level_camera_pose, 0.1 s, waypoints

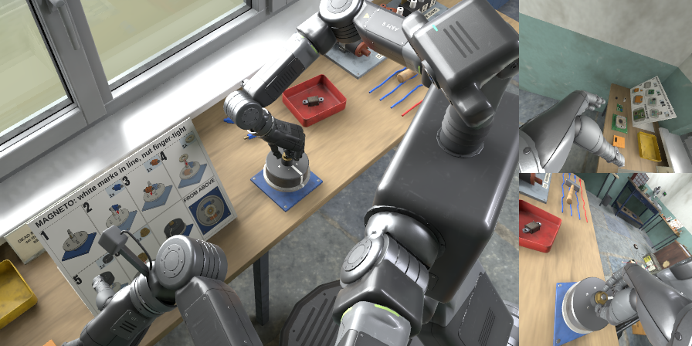R 52 1113 850, 1 100 0, 99 0 11, 14, tips 15 26 124, 15 68 125, 7 43 74, -10 40 66, -22 39 59. L -275 775 294, -66 65 38, 38 -14 91, 96, tips 15 12 123, 21 -106 124, 4 -106 125, -13 -107 122, -28 -104 102. Base. Camera 1237, -1 81 58, 100 2 0
R513778463501600500599500511014t500500500i500500500m500500500r500500500l500500500 L431694324434565538538486591096t500500500i500500500m500500500r500500500l500500500 B500500500

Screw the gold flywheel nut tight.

R513778462501600500599499511013t500502500i500497500m500501499l500500499 L431694323434565538538486591096 B500501500
